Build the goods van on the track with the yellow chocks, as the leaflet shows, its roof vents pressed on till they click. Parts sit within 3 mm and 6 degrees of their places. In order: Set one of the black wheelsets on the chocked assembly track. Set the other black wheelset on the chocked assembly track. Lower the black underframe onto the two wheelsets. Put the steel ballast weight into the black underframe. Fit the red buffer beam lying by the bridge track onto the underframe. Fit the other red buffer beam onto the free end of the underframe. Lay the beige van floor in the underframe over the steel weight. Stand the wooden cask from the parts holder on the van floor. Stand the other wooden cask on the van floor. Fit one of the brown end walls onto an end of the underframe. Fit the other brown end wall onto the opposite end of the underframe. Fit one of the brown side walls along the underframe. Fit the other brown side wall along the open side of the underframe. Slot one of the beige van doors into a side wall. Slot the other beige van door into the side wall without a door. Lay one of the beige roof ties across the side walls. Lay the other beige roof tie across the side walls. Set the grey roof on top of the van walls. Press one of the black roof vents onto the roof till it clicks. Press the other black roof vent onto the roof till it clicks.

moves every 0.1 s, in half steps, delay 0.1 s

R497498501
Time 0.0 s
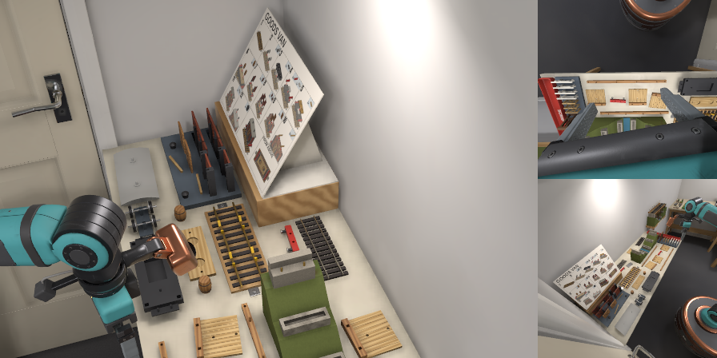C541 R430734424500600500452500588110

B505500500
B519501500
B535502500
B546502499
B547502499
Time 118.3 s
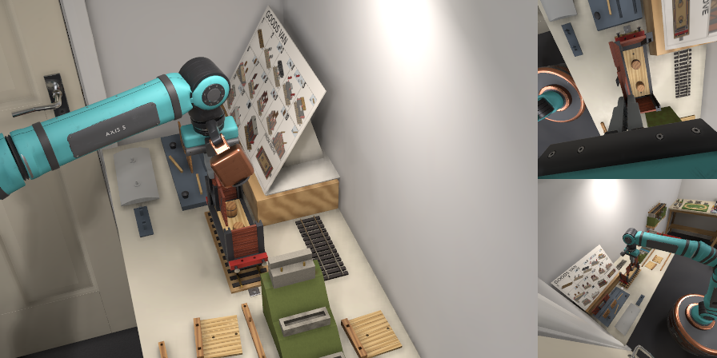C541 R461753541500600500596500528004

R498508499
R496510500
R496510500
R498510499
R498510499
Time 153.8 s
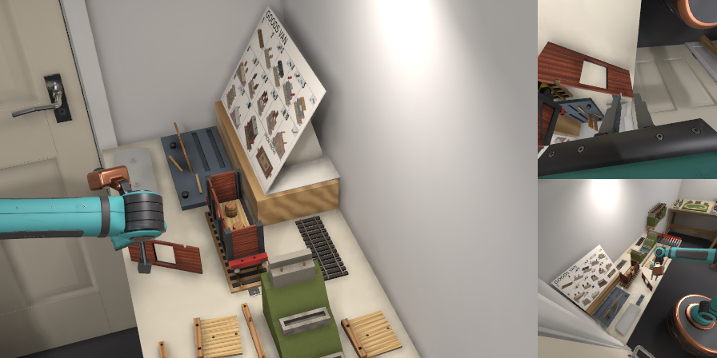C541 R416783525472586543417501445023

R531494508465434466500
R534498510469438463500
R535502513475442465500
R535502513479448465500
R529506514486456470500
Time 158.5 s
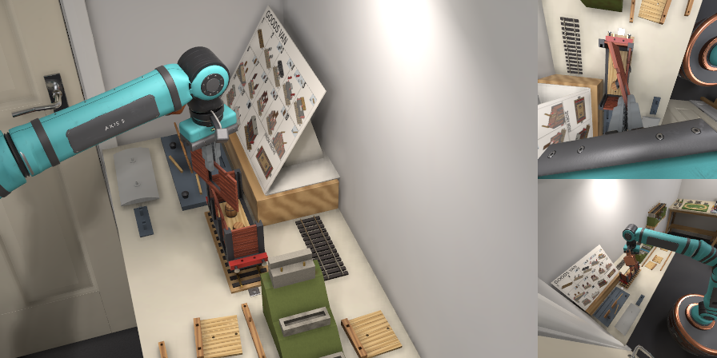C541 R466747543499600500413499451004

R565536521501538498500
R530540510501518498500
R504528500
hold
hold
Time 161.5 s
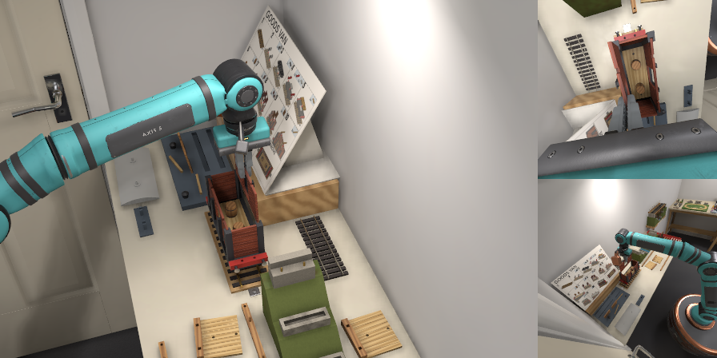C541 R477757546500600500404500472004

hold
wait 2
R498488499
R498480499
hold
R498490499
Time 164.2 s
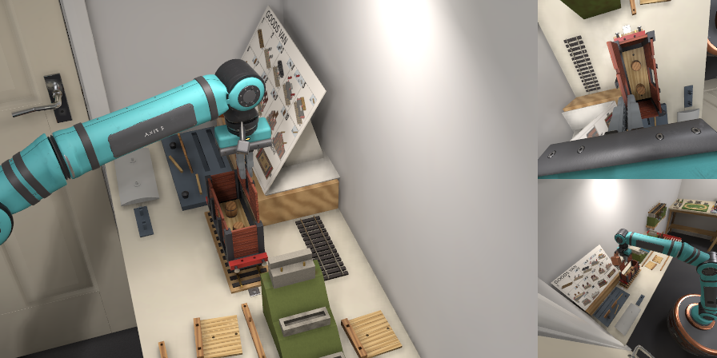C541 R477758546500600499404499473004

hold
hold
R498486499
R498478499
R498478499
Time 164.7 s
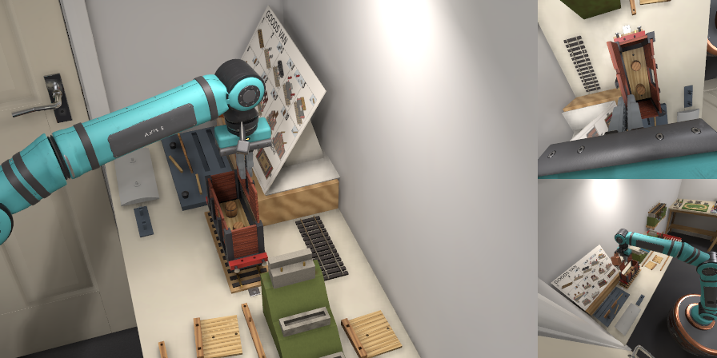C541 R477757546500600499404499473004

hold
hold
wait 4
R498498499503500499500
R497498501509500501500
R497500501
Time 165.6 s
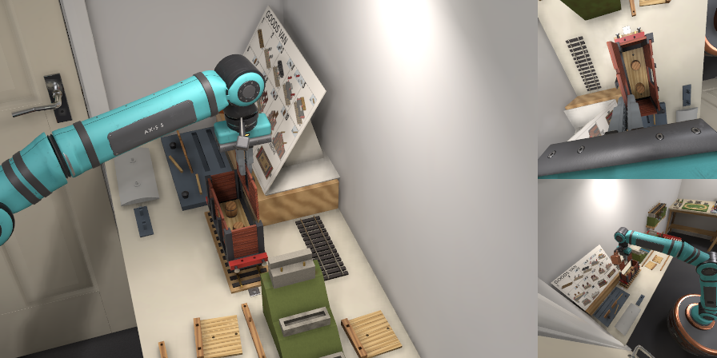C541 R477755546500600500404500473004

R497504501506500502500
R497508501
R497510501
R498508499
R498508499
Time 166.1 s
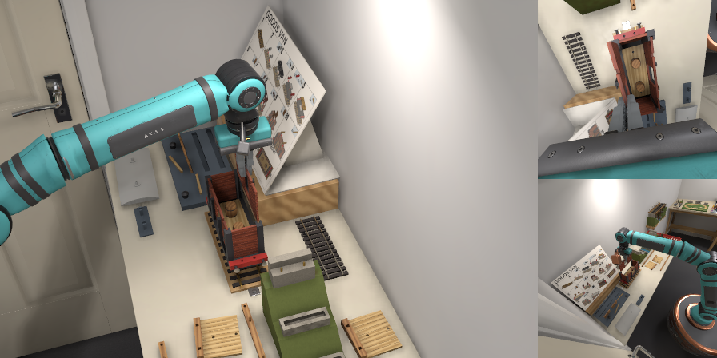C541 R477757546499600503404500473004

R498508499
R498508499
R497496501
hold
R498494499
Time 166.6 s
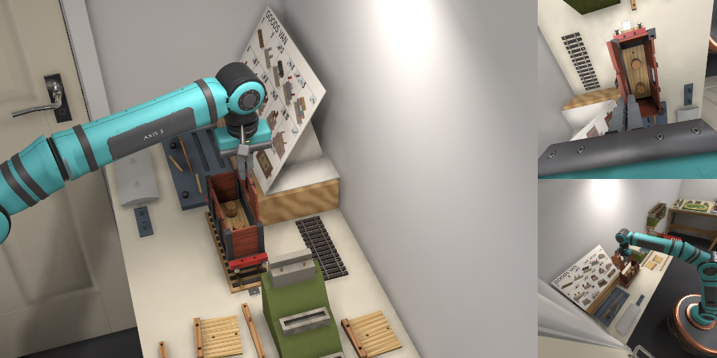C541 R477758546499600503404500473004

hold
hold
hold
R497486501
R497478501
R498478499
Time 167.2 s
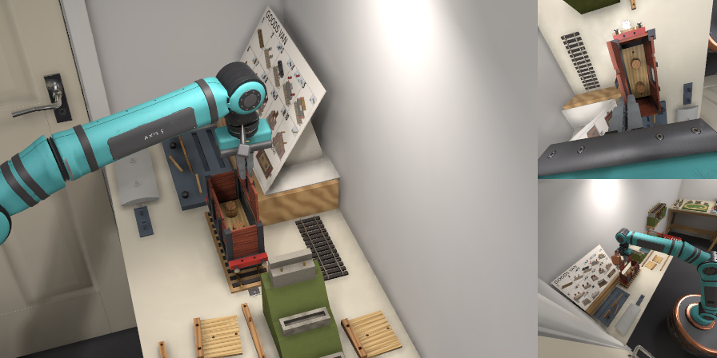C541 R477757546499600503404500473004

R498488499
hold
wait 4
R498498499
R498502499502500501500
R498506499504500500500
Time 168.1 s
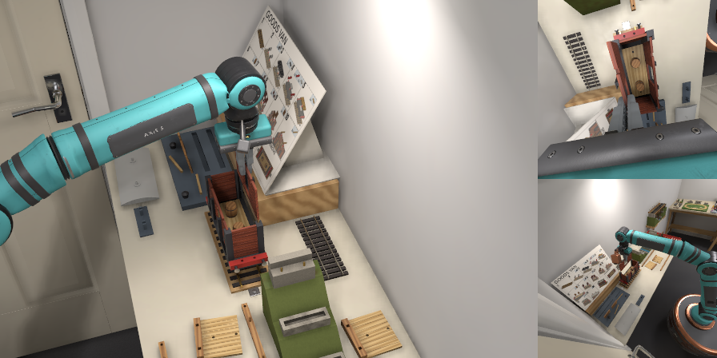C541 R477755546499600503404500473004

R498510499
R498510499
R497508501
R497508501
R497508501
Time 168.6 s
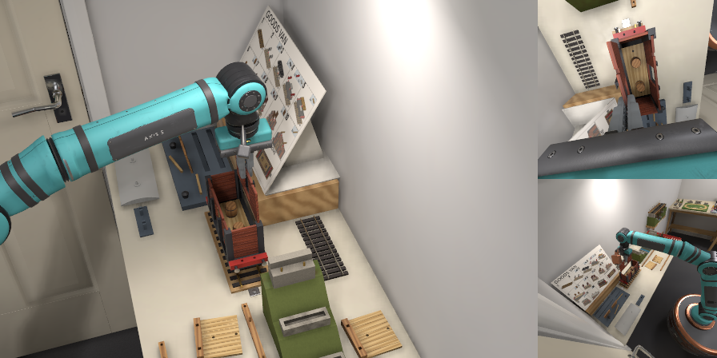C541 R477758546498600505404500473004

R498496499
hold
hold
hold
hold
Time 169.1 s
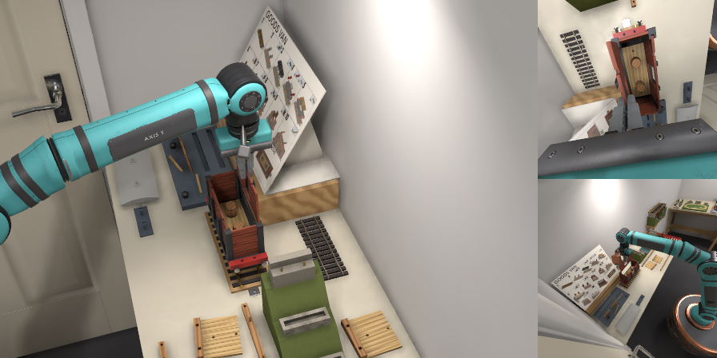C541 R477758546498600505404500473004

hold
R497498501
R496498502
R497496505
R497496505
R498496503502498501500
hold
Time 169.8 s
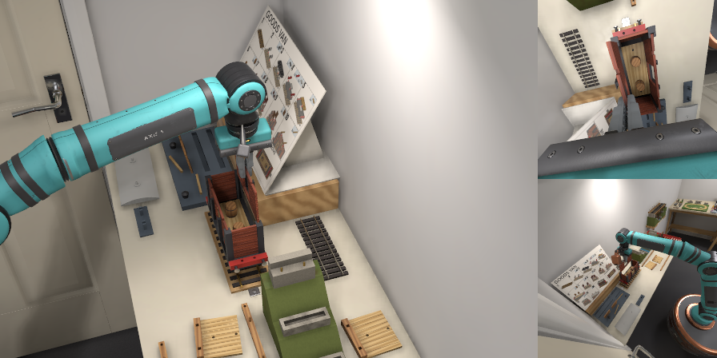C541 R477758547498600505404500473004

hold
hold
R497498501
R497500501502500501500
R498502499503500502500
R499504497
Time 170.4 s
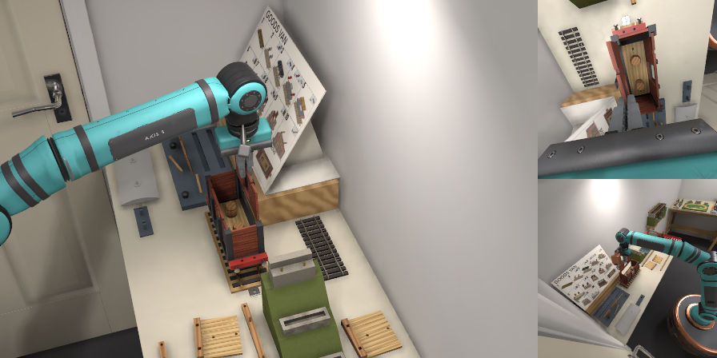C541 R477758547497600506404499472004

R499506497
R498506499503500499500
R498506499
hold
hold
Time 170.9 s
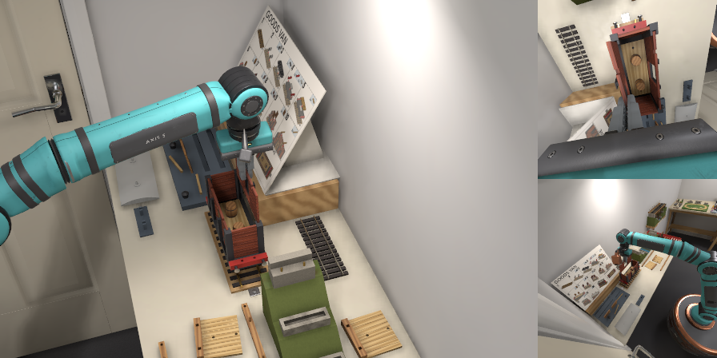C541 R477760547497600509404500472004

hold
R499506497
R498518496
R499532497
R498540499
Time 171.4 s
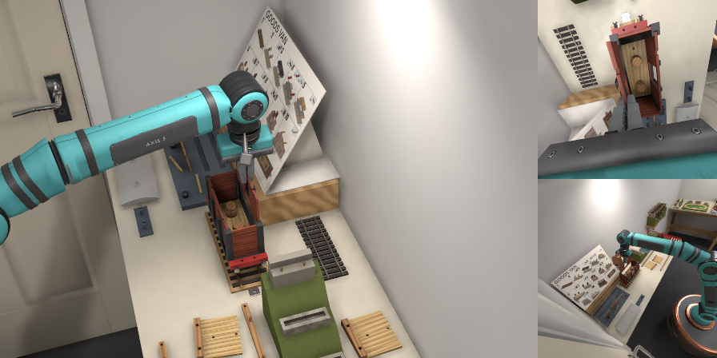C541 R477763547497600509404500472004

R498546499
R498548499
R498548499
R498544499
R498536499
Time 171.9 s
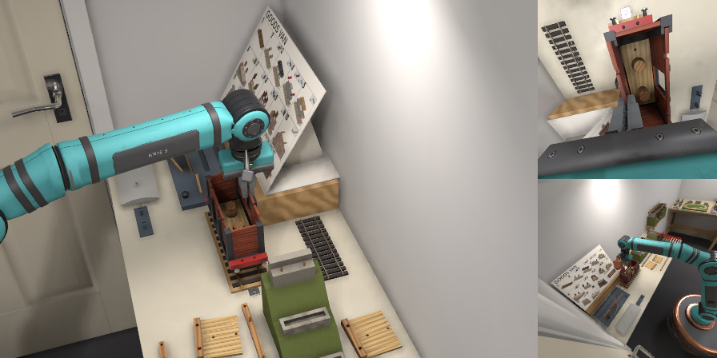C541 R477775547497600509404499472004

R496528500
R497514501
hold
R498498499
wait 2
R498498499500500500514
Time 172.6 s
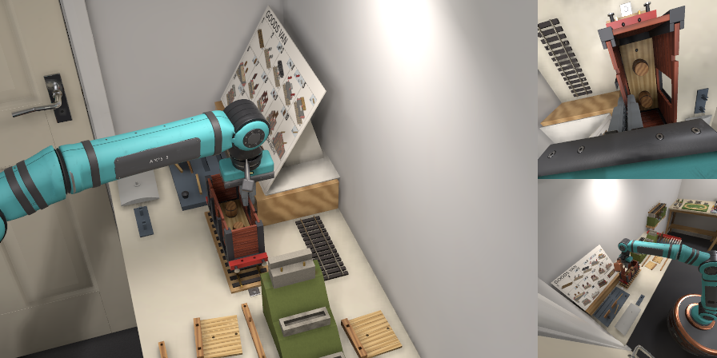C541 R477779547497600509404500472004

hold
hold
hold
R498484499
R498464499
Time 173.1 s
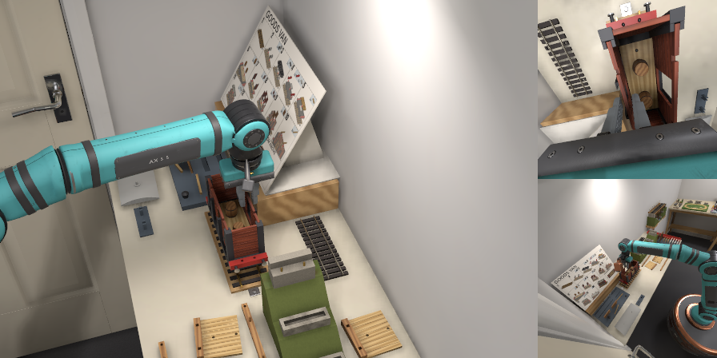C541 R477778547497600508404499472018

R492444509
R480432528
R463444557498500499500
R445472589496500500500
R434498610
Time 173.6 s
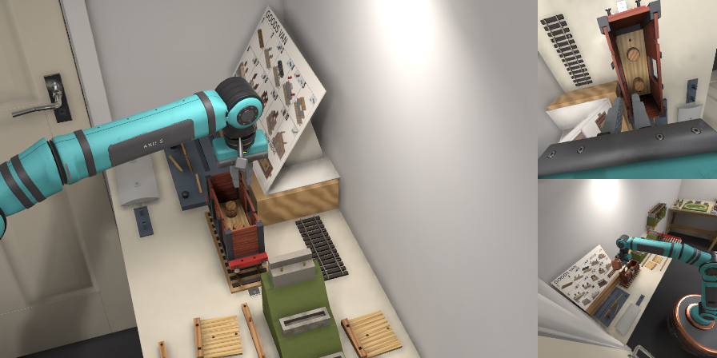C541 R472767555497600508404500472018

R429508618496500500500
R427508617497500498522
R427508617497500498500
R427508617497498498500
R430510617
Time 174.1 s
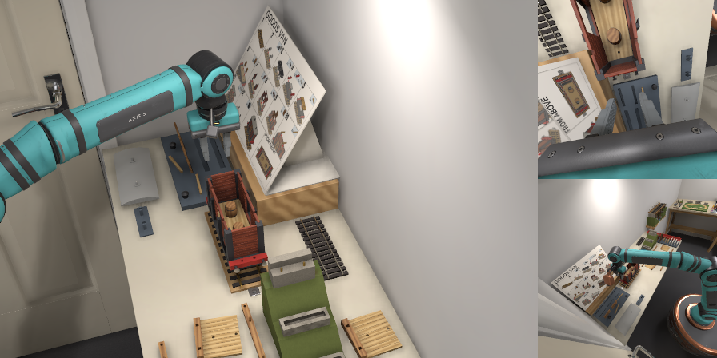C541 R456769583499600504404500472040

R428510615498500499500
R428508615498500499500
R430516612497500498500
R436536604
R449554579497500501500
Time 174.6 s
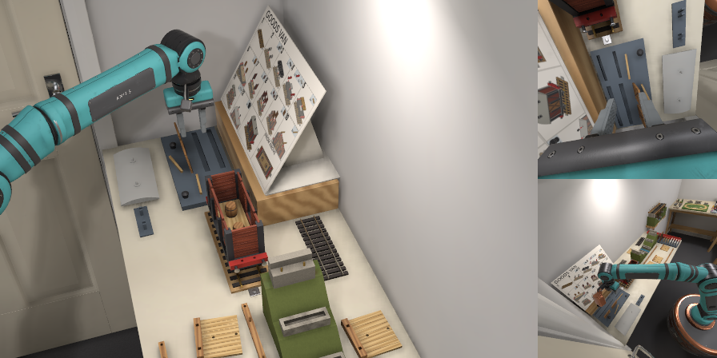C541 R440774609500600500404500471040

R470562547
R488552519
R496528502
R497506498
hold
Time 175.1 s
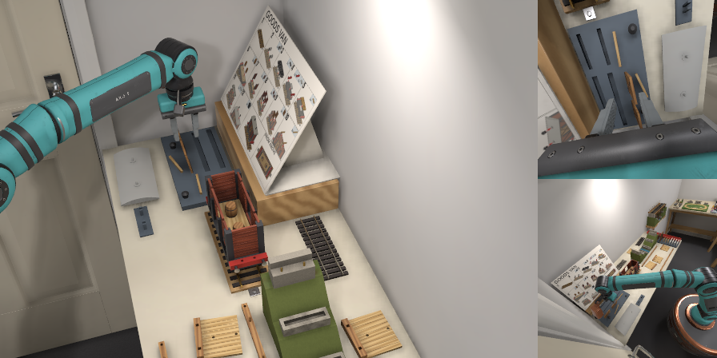C541 R436784616500600500404500471040

hold
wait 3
R500496496
hold
hold
hold
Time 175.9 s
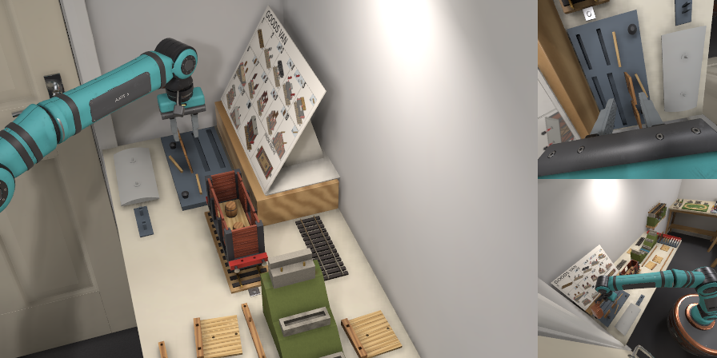C541 R436784616499600500404499471040

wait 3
R499516497
R498536499501500498500
R498546499
R498536499
R499520497
hold
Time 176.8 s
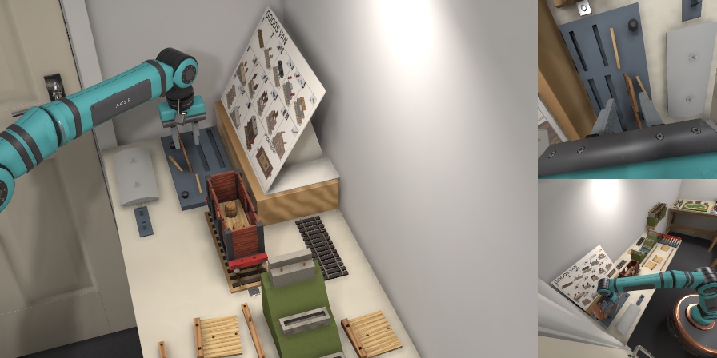C541 R436792616500600500404500471040

hold
hold
R499496497500500500460
hold
hold
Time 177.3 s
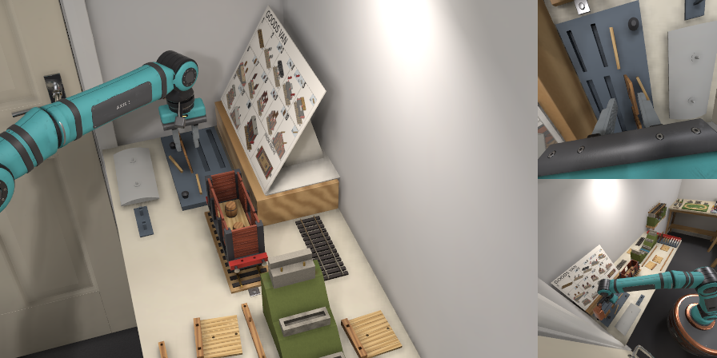C541 R436792616500600500404500471014

hold
hold
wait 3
R499474497
R499446497
R499408494
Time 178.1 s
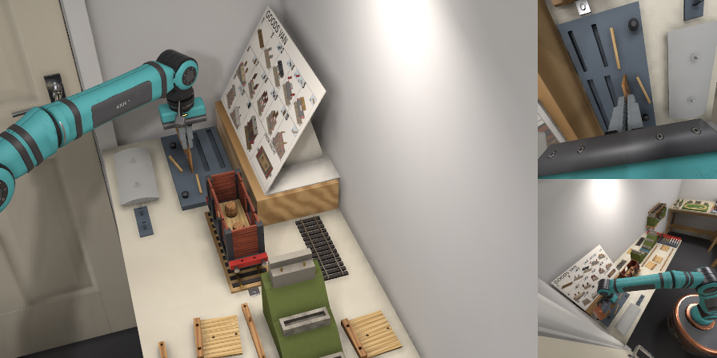C541 R436789616500600500404500471004

R500384488
R505372474
R511372457
R520384432
R525398409
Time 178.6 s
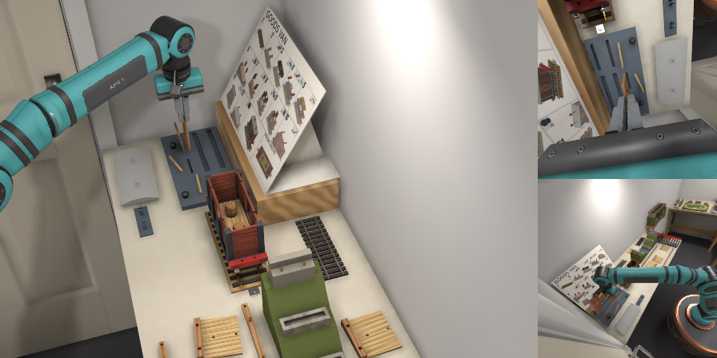C541 R437762609500600500404500471004

R531424389
R533444379
R536464371
R538474367
R539480366
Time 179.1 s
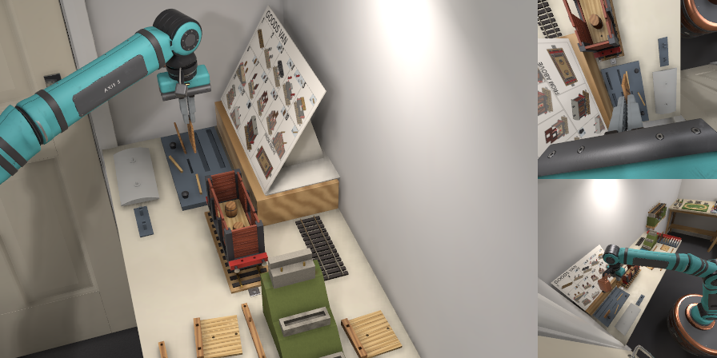C541 R445750582500600501404500471004

R540482364
R540482364
R539484366
R536486371
R532496380
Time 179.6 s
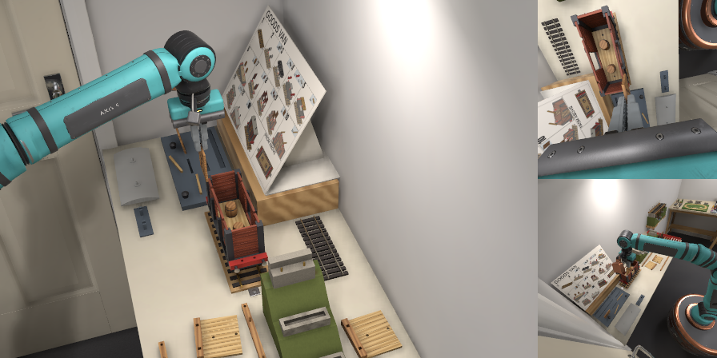C541 R455746552500600501404500471004

R524518415
R511540453
R504550486
R499546497
R497528501
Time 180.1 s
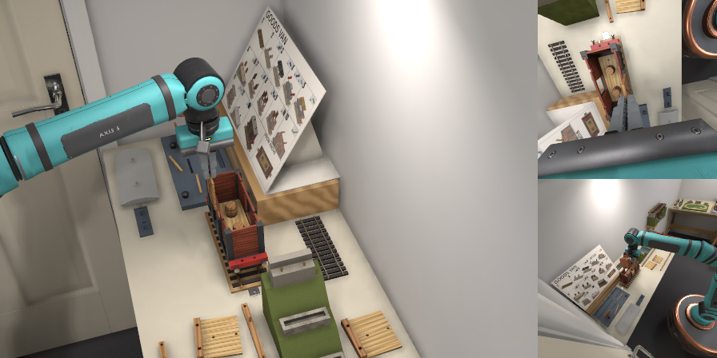C541 R458754540500600500404500471004

hold
hold
R498496499
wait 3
R497498501
hold
R497498501
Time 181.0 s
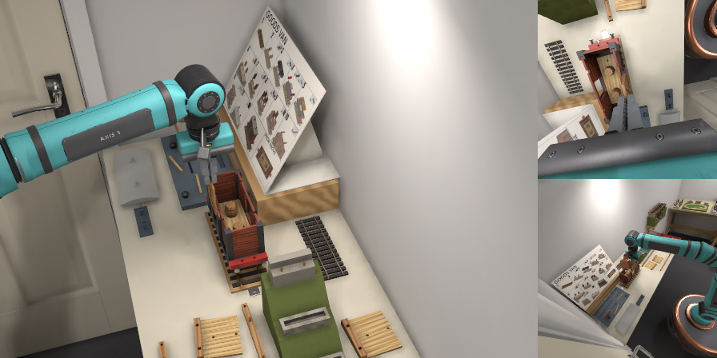C541 R458756540500600500404500471004

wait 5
R500498500
R503498502
R508500503
R506504502
R503508499
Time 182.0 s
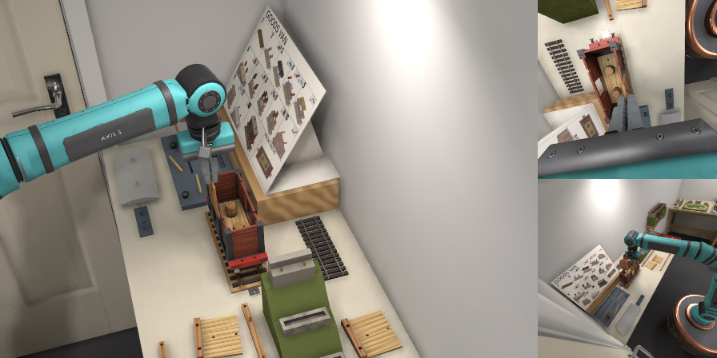C541 R459756541500600500404500471004

R498510499
R498510499
R498510499
R498512499
R498512499
